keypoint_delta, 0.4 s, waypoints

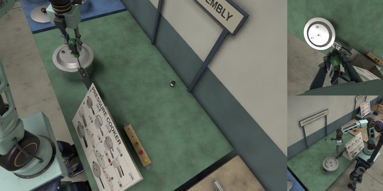R -243 594 576, -1 100 0, 98 1 -19, 30. Base. Camera 1767, 9 86 50, 99 -10 0

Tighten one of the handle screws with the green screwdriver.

R499499503520500461481501535 B500500500
